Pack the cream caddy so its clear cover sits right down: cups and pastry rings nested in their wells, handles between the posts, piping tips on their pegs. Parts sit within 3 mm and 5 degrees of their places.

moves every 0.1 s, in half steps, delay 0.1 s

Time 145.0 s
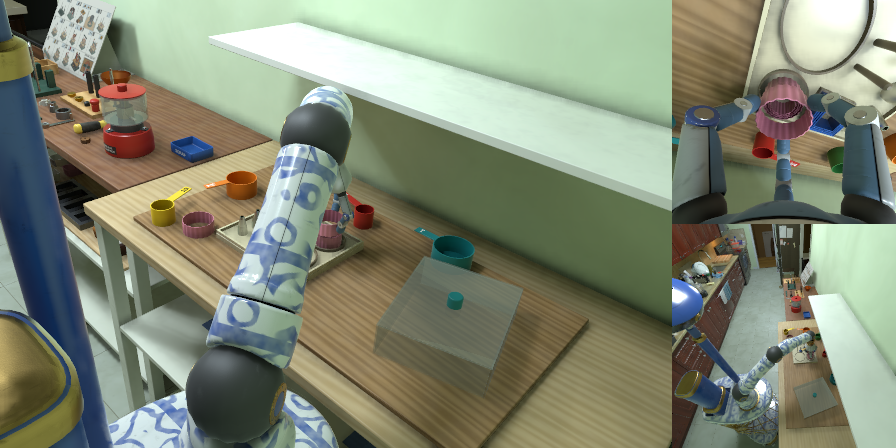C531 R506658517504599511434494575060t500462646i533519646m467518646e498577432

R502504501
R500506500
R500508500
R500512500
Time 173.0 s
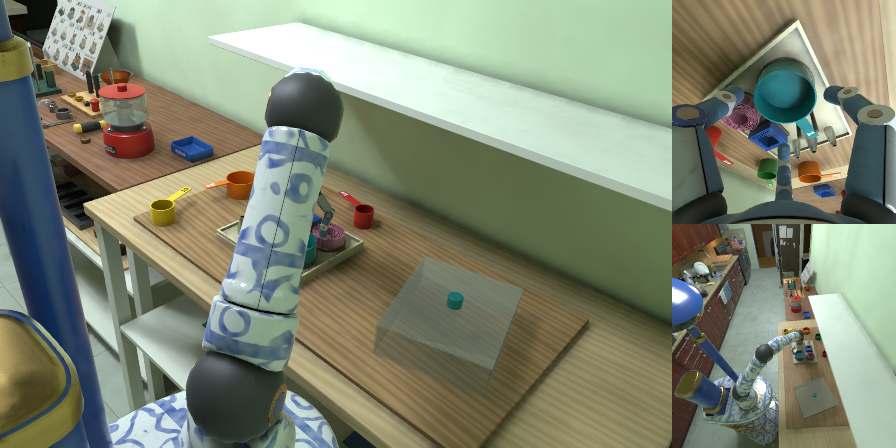C531 R489652501499600509402497521099t500442646i550529647m450529647e495563419

R504486498490466496500
R504486498489468498500
R506488499491476499500
R504490498494484499500
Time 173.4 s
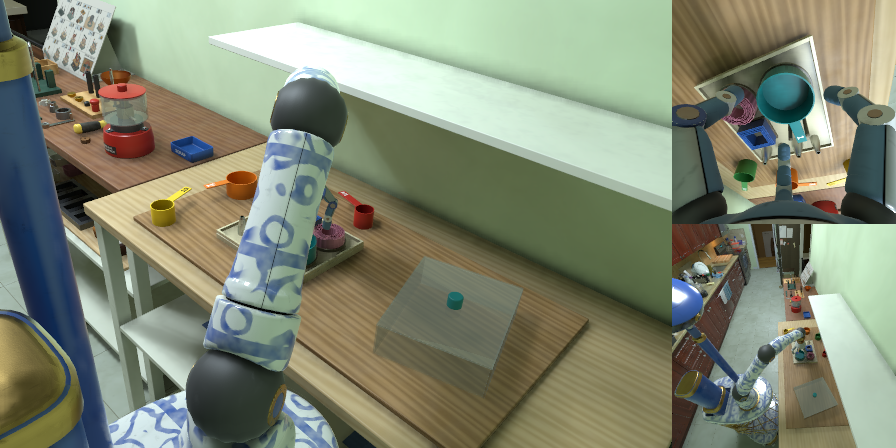C531 R490649500499600502400499501099t500442646i550529647m450529647e496565421

R502494497497492498500
R501498498
R502500501500500500500
hold
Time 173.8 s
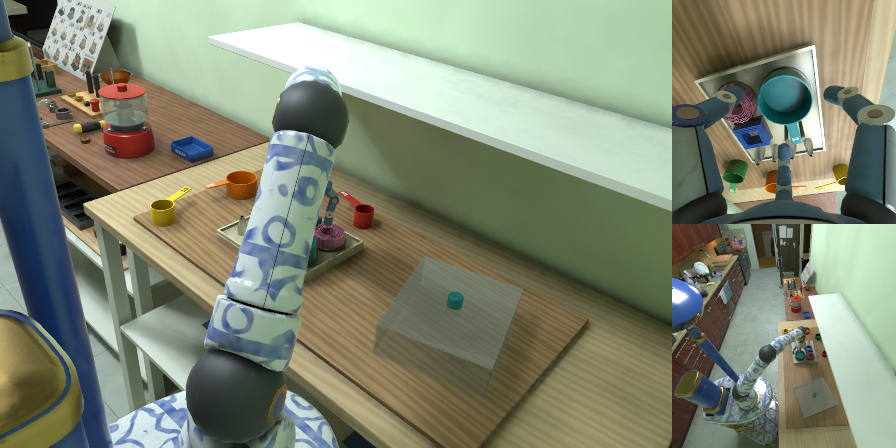C531 R491649500500600500400500495099t500442646i550529647m450529647e496565422

hold
B500503500
B500509500
B500517500
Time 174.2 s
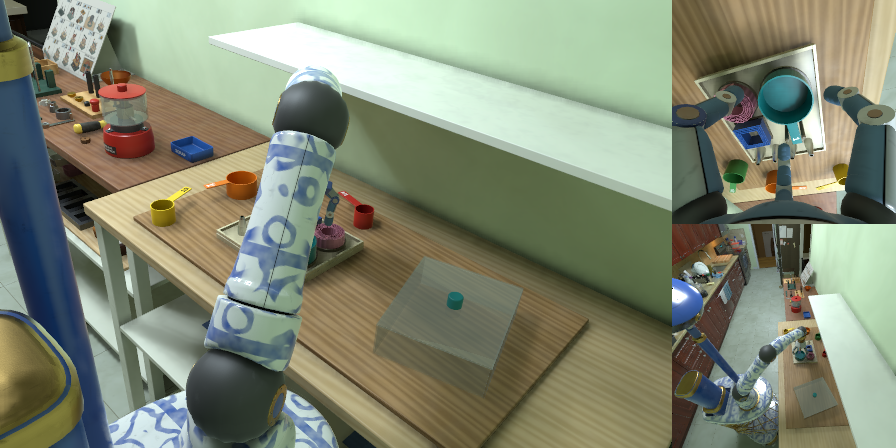C531 R490648501500600500400500495099t500442646i550529647m450529647e495565423

B500524500
B500529500
B500534500
B500540500
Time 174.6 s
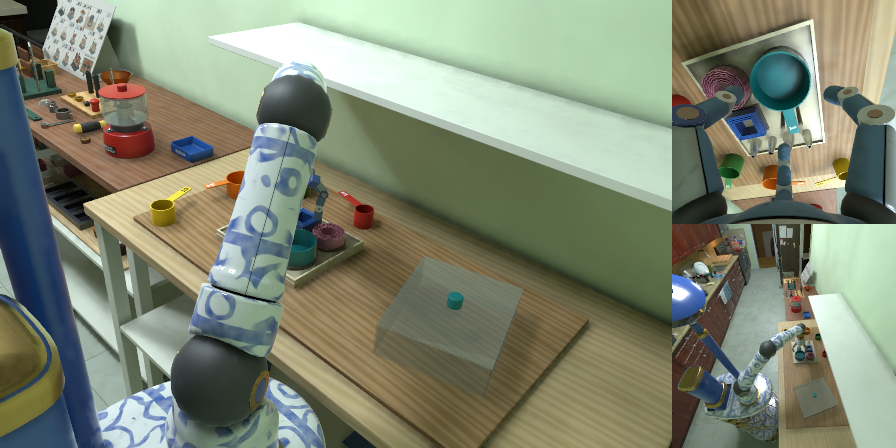C531 R483649508500600500400500495099t500442646i550529647m450529647e486565430

B500545500
B500548500
B500550500
B500552500
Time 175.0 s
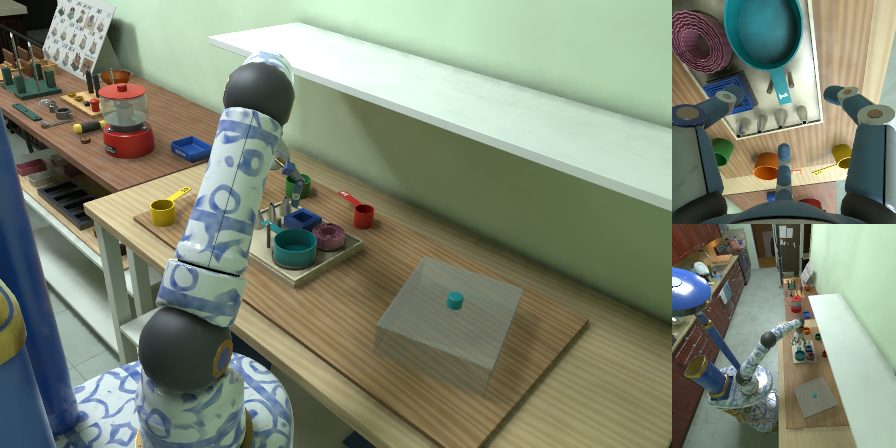C531 R469649520500600500400500495099t500442646i550529647m450529647e472565444

B500553500
B500552500
B500551500
B500549500
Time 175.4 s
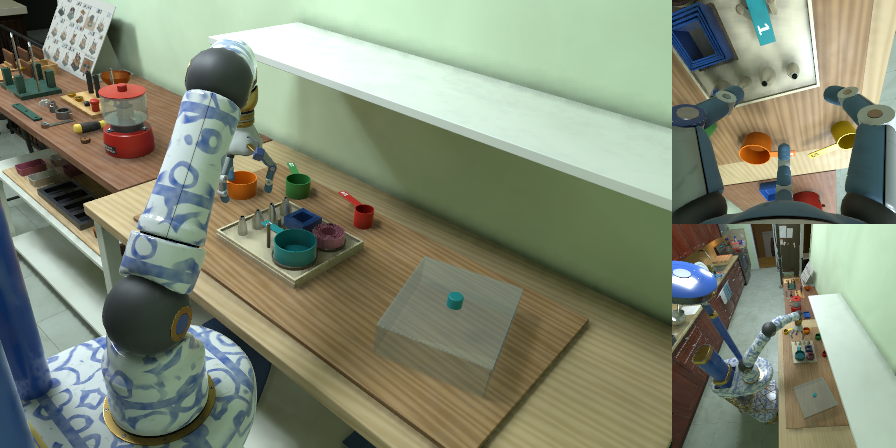C531 R453649535500600500400500495099t500442646i550529647m450529647e456565458

B500546500
B500543500
B500538500
B500533500
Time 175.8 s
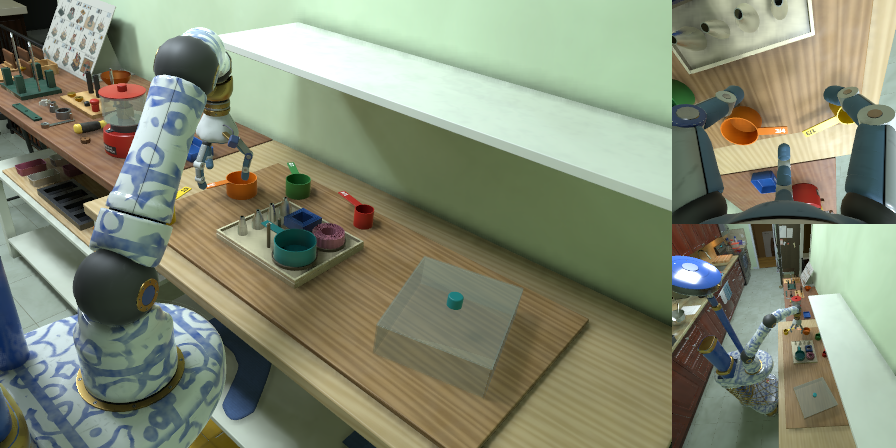C531 R439649548500600500400500495099t500442646i550529647m450529647e443565471

B500527500
B500521500
B500513500
B500506500
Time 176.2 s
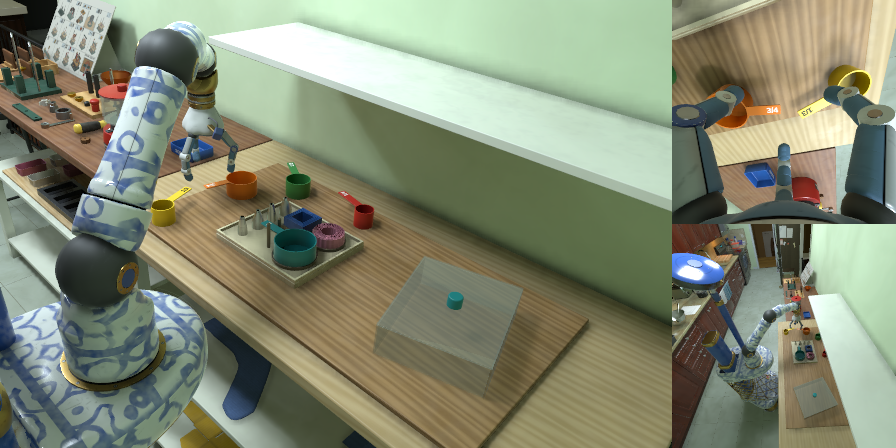C531 R431649555500600500400500495099t500442646i550529647m450529647e436565477

hold
hold
hold
R506502506500498500500t500502500m501500500
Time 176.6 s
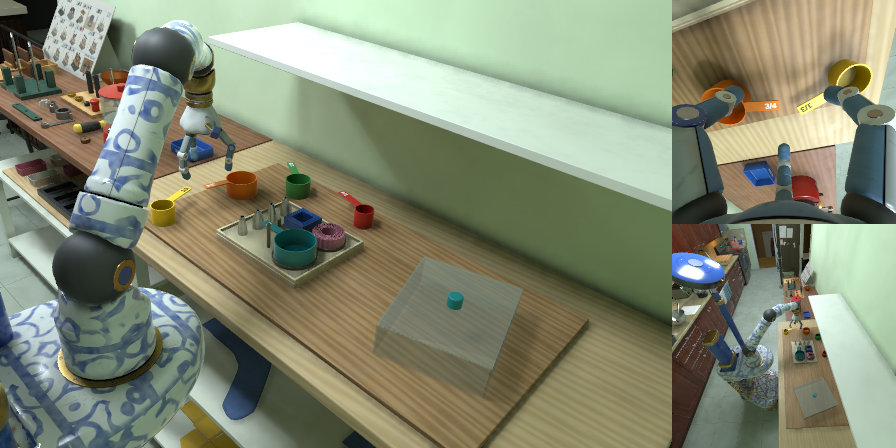C531 R430649555500600500400500495099t500442646i550529647m450529647e436565477

R513506513501496498500i499499500m502499500
R523514524504486498500t500506500i494496500m507496500
R531518530506476499500t500499500i500500499m500499500
R533518534507470497500t500504500i495497500m505497500
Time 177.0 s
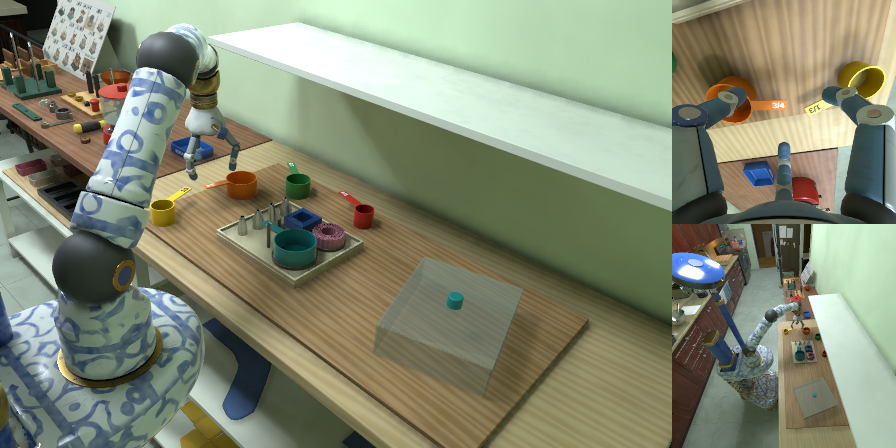C531 R435651560501600502401501486091t500446646i547527647m454527647e438569480

R530518532508468495500t500499500i501500500m499501500
R527516528506468494500
R529516529506468494500t500499500i501501500m498501500
R529516529507466493500
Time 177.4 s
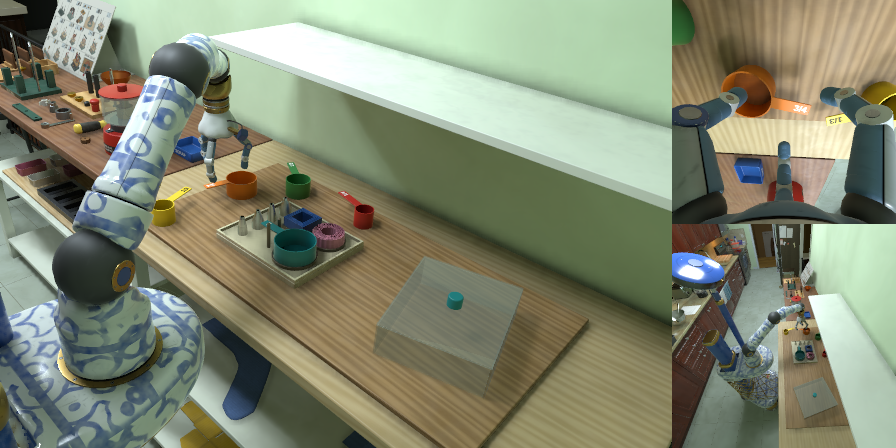C531 R441655567504600506407506464092t500446646i547527647m454527647e441574484

R529516529509468494500
R531516530506472494500
R531516530506476494500
R522514525505484496500
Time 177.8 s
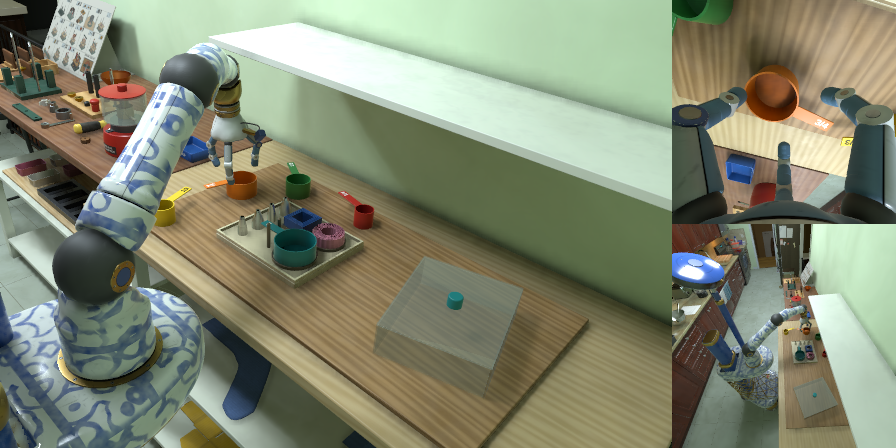C531 R448659574506599512418512444092t500446646i547527647m453527647e443579487

R516508517
R507504507
R503502502500500500500
hold
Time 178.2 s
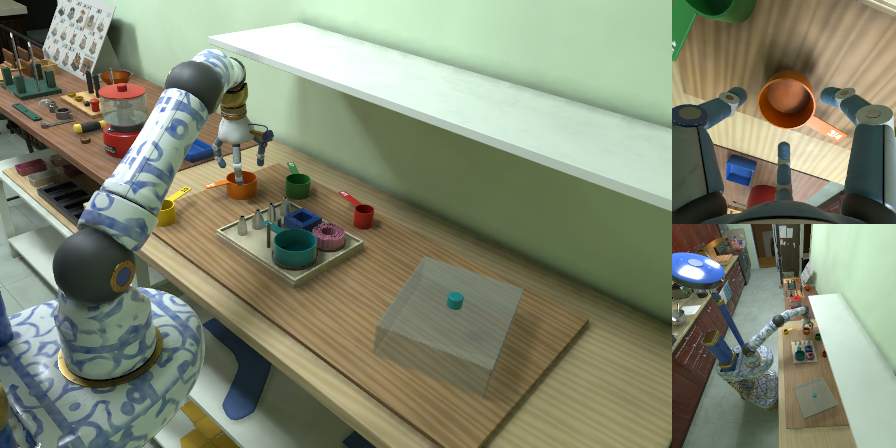C531 R449659575506599513419512443092t500446646i547527647m453527647e444581488

hold
hold
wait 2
R500504500
R500508500497500501500
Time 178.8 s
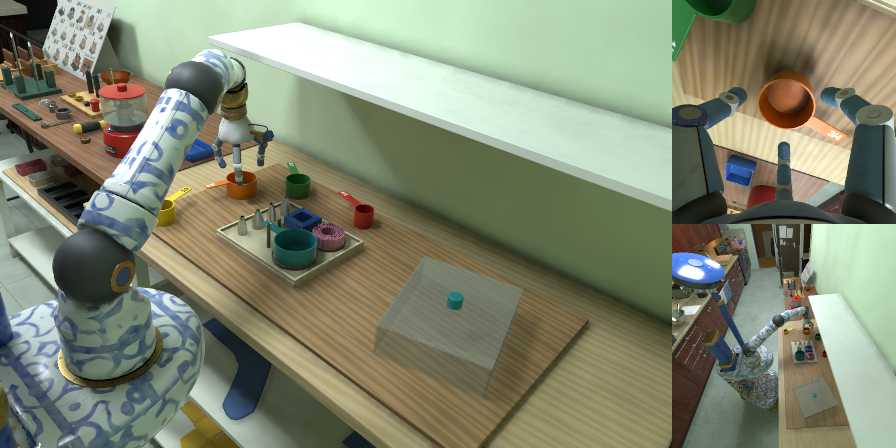C531 R449660575506599513419512443092t500446646i547527647m453527647e444581488

R501514503491498504500
R502518504487498506500
R502520504486498508500
R503518502487500506500
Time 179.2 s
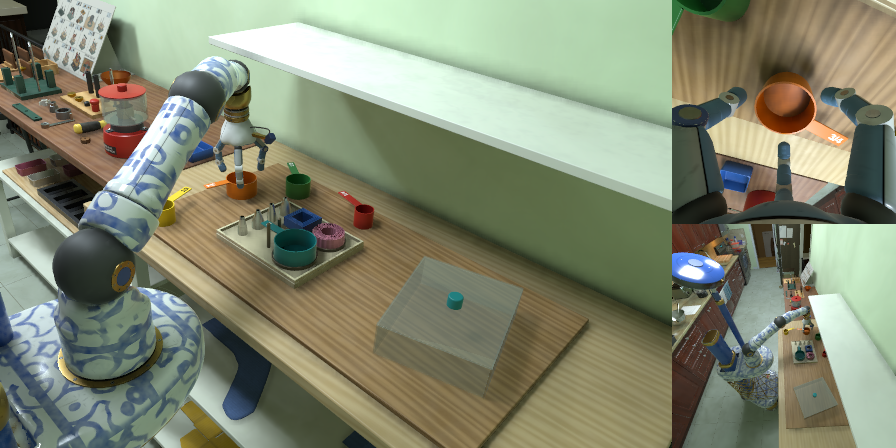C531 R450663576502600505419505441092t500446646i547527647m453527647e444588492

R502514501491500504500
R500510500
R500504500499500502500
hold
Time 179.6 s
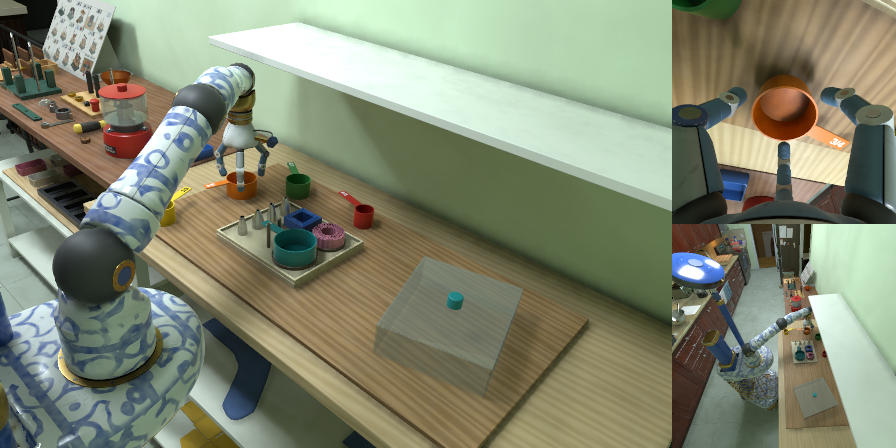C531 R450665576500600500419501441092t500446646i547527647m453527647e444593495

hold
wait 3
Rt500506500i495497500m505497500
Rt500511500i491494500m509495500
Rt500512500i490494500m510494500
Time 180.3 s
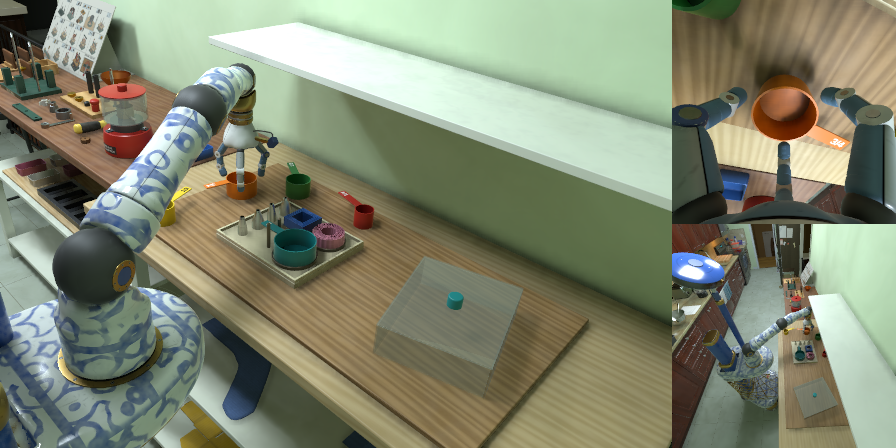C531 R450665576500600500419500441086t500449647i544526647m456526647e444593495

Rt500503500i495497500m505497500
Rt500505499i492496498m508495498
Rt500508499i488494498m512493498
R500496496498502499500i489494498m511494498
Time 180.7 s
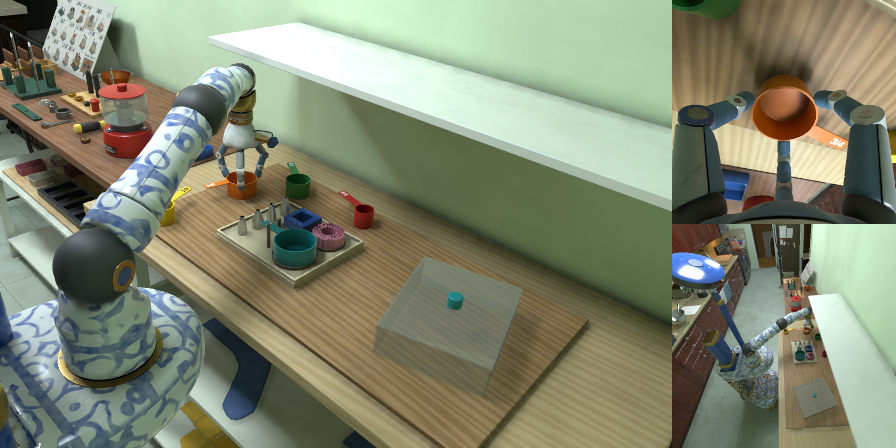C531 R450665576500600500419500441074t500455646i539522646m461522647e444593495

R502492489499504497500t500508499
R506484475500512493500
R512476458499524490500
R519466446498534487500
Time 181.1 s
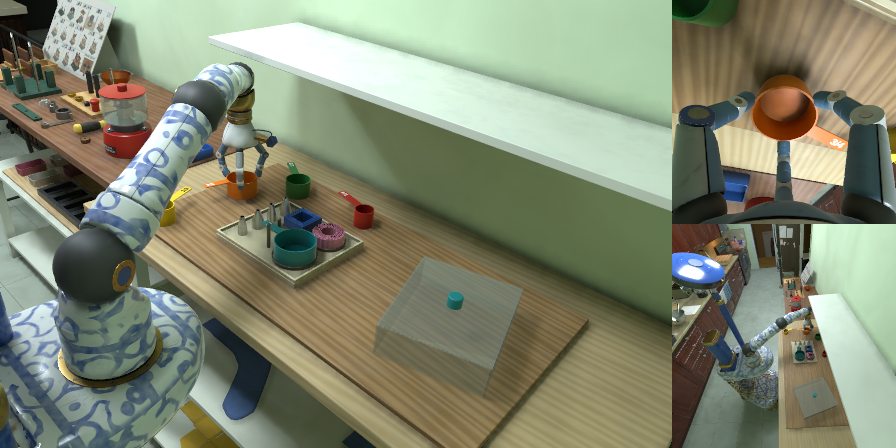C531 R451663571505600500414504449073t500456647i539522646m461522647e444586491

R523462439497536489500
R529458438496538491500
R533458438496538495500
R536460438496538495500
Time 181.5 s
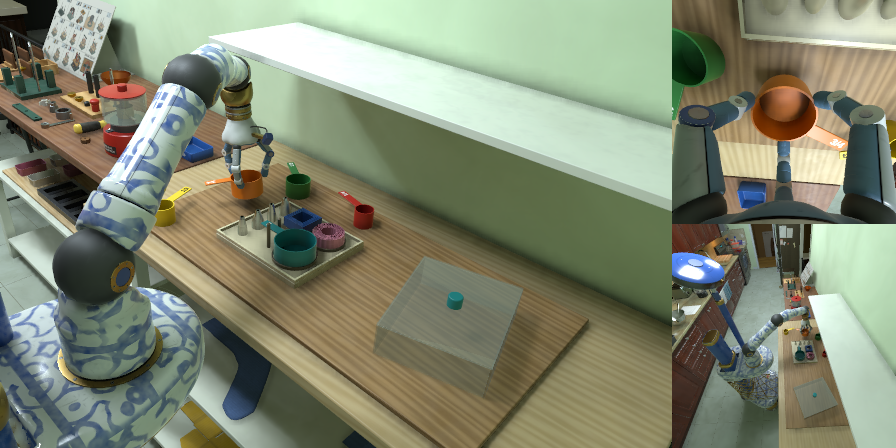C531 R456655560511599497405509470073t500456647i539522646m461522647e444573482

R538462434498540496500
R539462432499540497500
R540466431500538500500
R542470427502538501500
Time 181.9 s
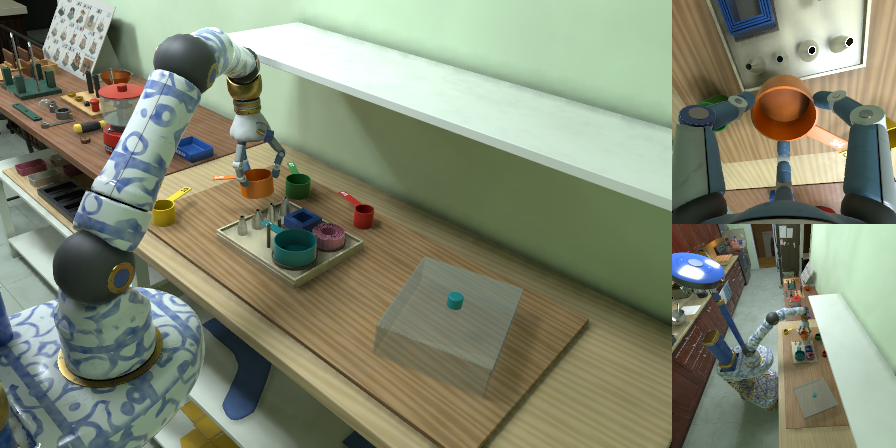C531 R464648546511599494401511498073t500456647i539522646m461522647e445563471

R543474426503540502500
R546478425504540500500
R547482423503538502500
R546486421505538503500
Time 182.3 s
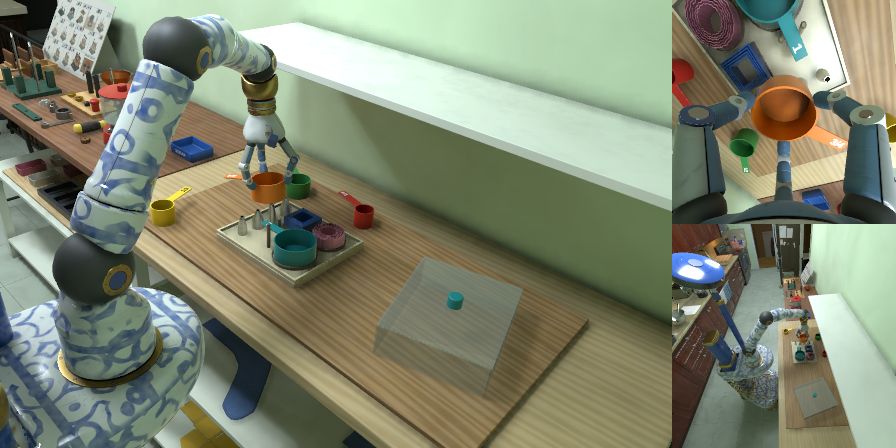C531 R474643529508600494405509530073t500456647i539522646m461522647e444555459

R546490421507538504500
R546496421506538506500
R547504419506538506500
R543514423506534506500
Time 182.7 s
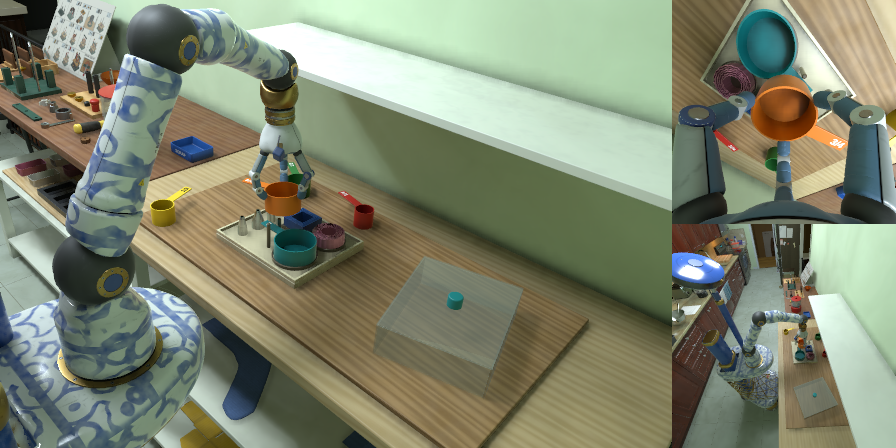C531 R484642512503600498417504555073t500456647i539522646m461522647e443550448

R533526435504528505500
R522532457501520506500
R511530478
R505520491500504500500
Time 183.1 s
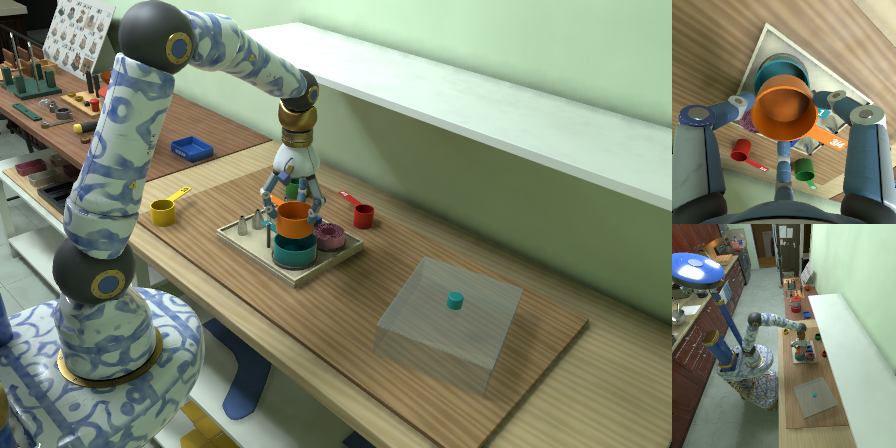C531 R489647502500600500426500567073t500456647i539522646m461522647e444550444

R501508498
hold
hold
hold
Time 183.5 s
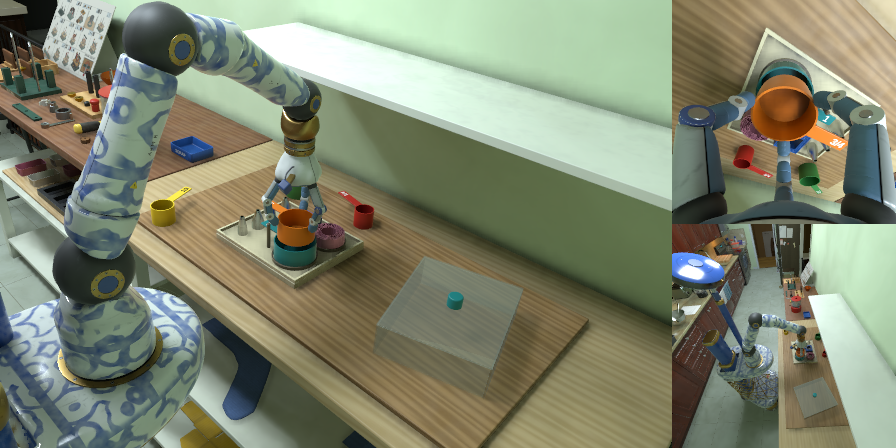C531 R489649502500600500426500567073t500456647i539522646m461522647e445550445

hold
Ri490493498m511495498
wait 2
R498502496
R496504495499500497500
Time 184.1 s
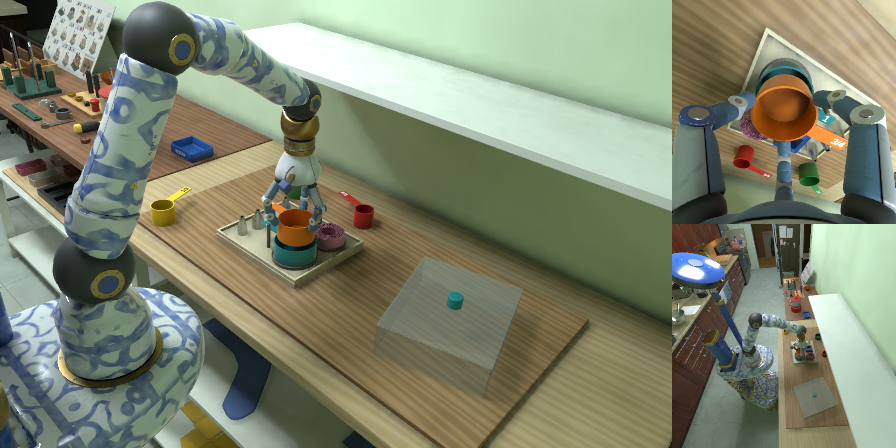C531 R489649502500600500426500567073t500456647i539521646m461522646e444550444

R498506496
R498506499
R500508500
R500512500
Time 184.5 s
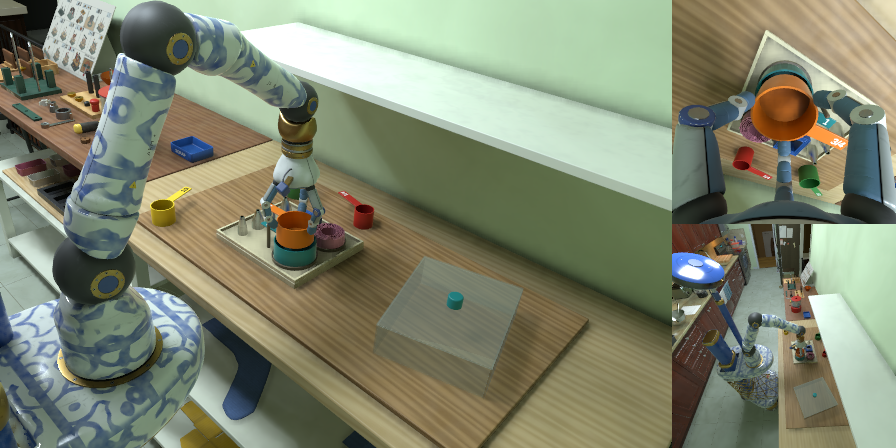C531 R489650501501600500426501567073t500456647i539521646m461522646e444550445

R500518500
R500524500
R500526500i489495498m510494498
R499526502
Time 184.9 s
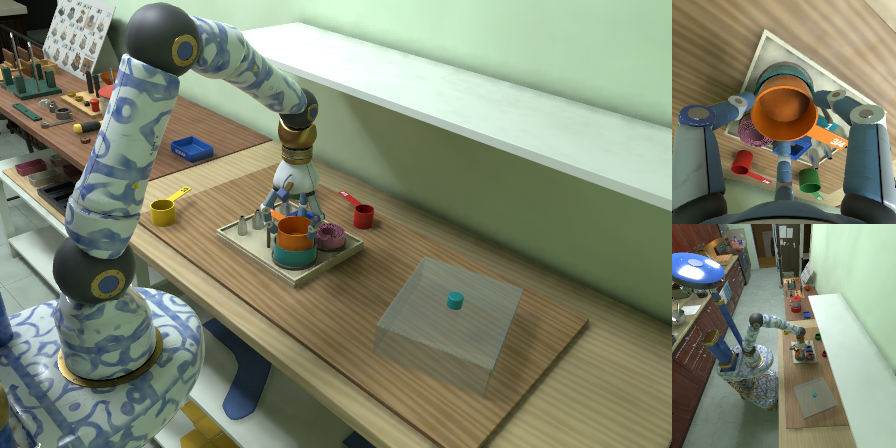C531 R489655501501600500426501567073t500456647i539522646m461522646e446551446

R499520502
R500514500
hold
hold
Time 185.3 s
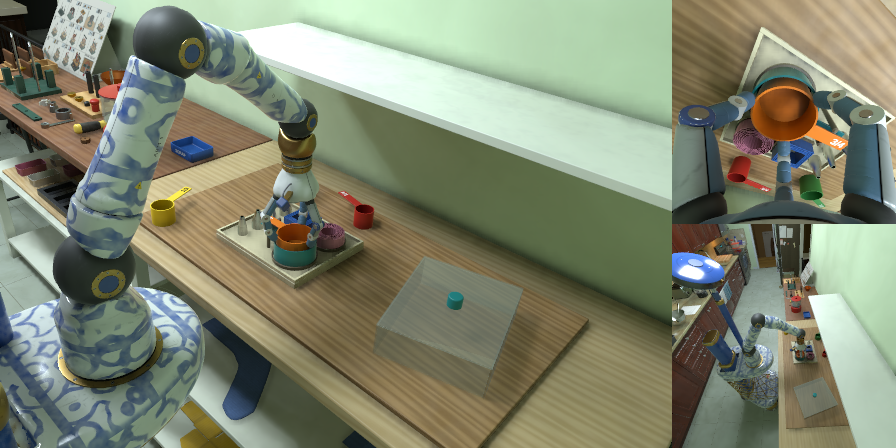C531 R489659502501600500426501567073t500456647i539522646m461522646e447551447

hold
R500502500t500504499i495497499m505497499
Rt500499500i500500501m500500501
Ri501500500m499500500
Rt500499500i501501500m499501500
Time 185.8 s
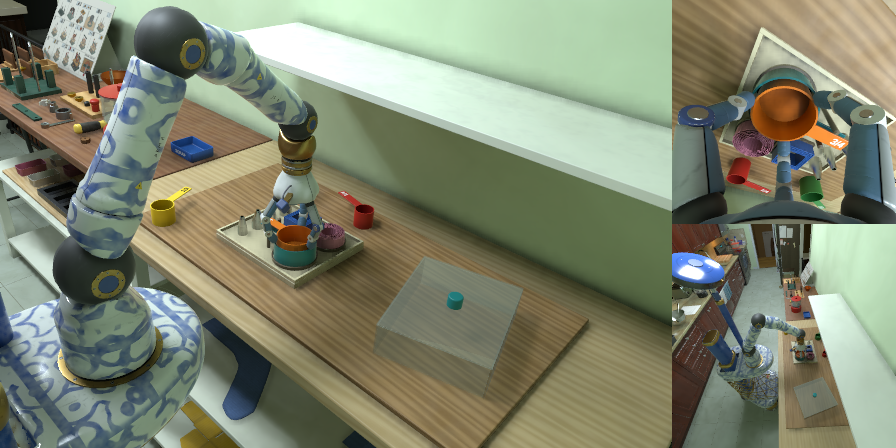C531 R489659502501600500426501567076t500454647i540523647m460523647e447551447

Rt500498500i502501500m498501500
Rt500497500i502501500m498501500
hold
Ri501501500m499501500
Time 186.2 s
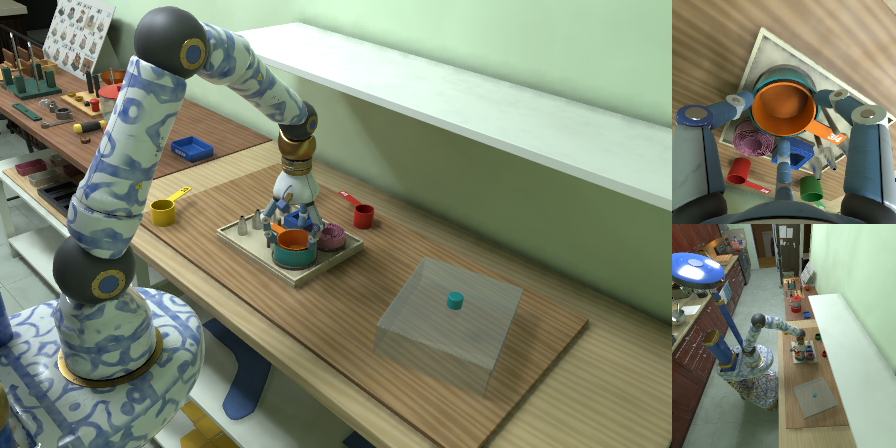C531 R489659502501600500426501567081t500451647i542524647m458524647e447551447

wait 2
R500490500t500497500i503502500m497502500
R498478503
R497468520504504498500
R498462538508510495500
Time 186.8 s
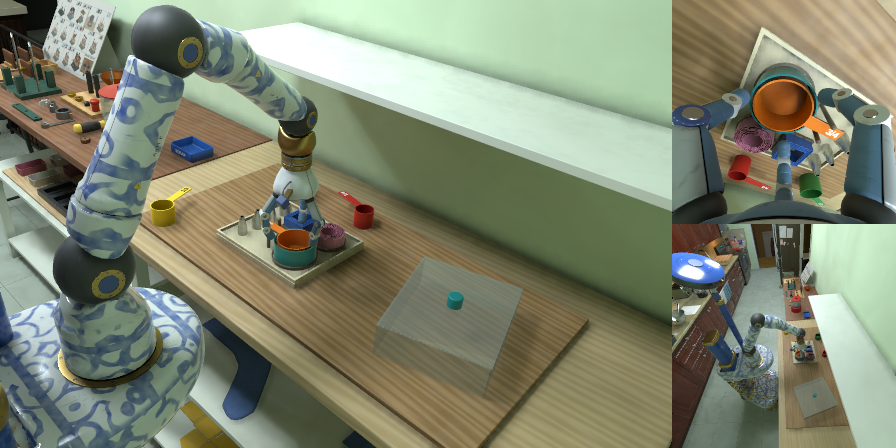C531 R488655503502600501427501568087t500449647i545525647m455526647e446551446

R496464563511516490500
R494470583515520488500
R490482597518524485500
R488492600519526484500
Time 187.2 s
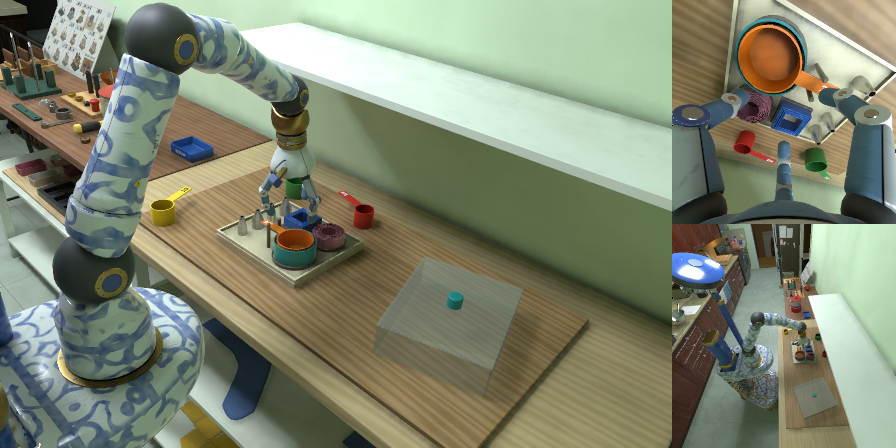C531 R487649519511599510437499578087t500448647i545526647m455526647e444551450

R488500600520526482500
R489506601522526483500
R488510603523524486500
R491512602523522486500
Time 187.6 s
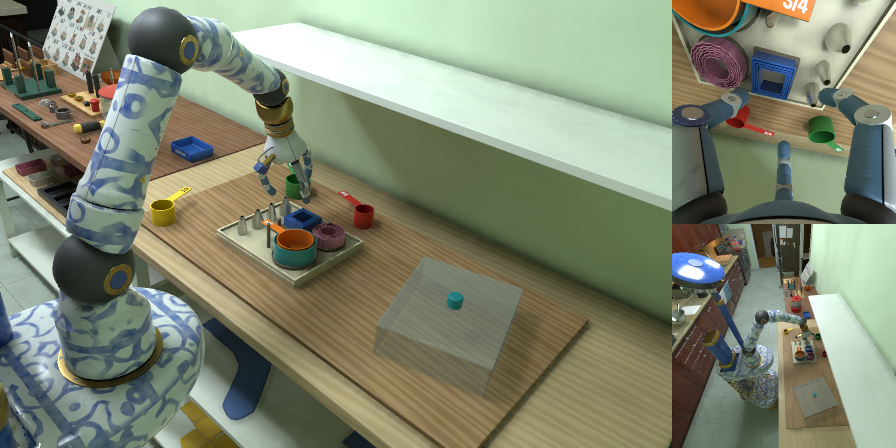C531 R485650541524595520452493588087t500448647i545526647m455526647e441555461

R493516604522520488500
R494520602521518489500
R498522599518516490500
R499524593515514491500
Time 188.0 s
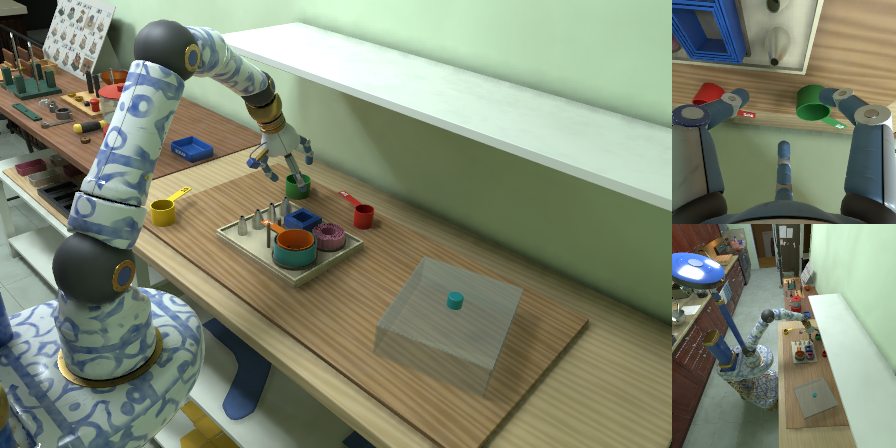C531 R484653562534589529463485592087t500448647i545526647m455526647e438564474

R502524581511510493500
R503520563508504495500
R504514543507502497500
R505510526
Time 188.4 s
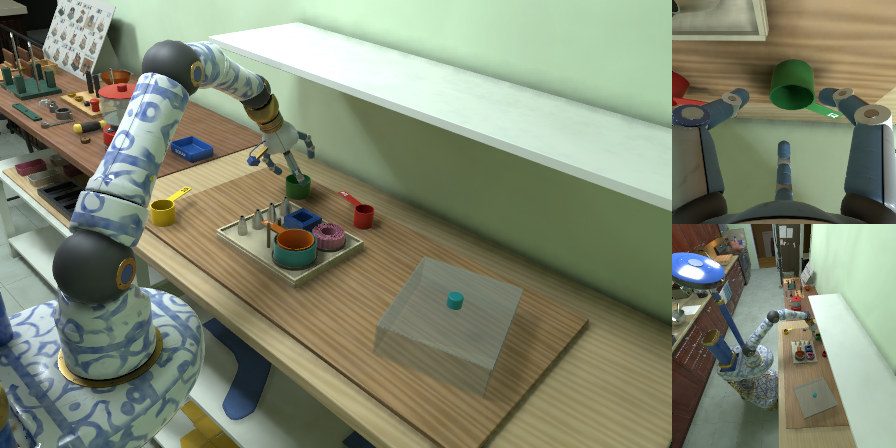C531 R485657577539586532468480592087t500448647i545526647m455526647e437573484

hold
R502500504
hold
R500500500
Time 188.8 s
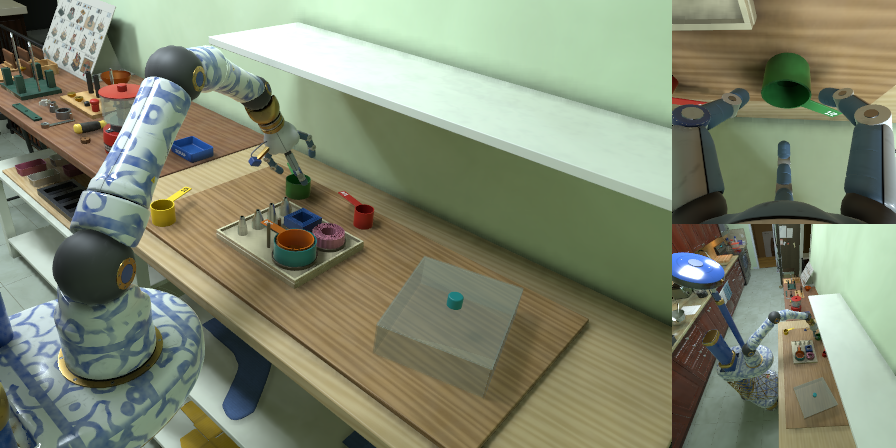C531 R485658578539586533467480592087t500448647i545526647m455526647e437574485

hold
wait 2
R500504500497500501500i499500500
R500510500496500502500t500504500i495497500m505497500
R499518502491500506500t500502500i498499500m502499500
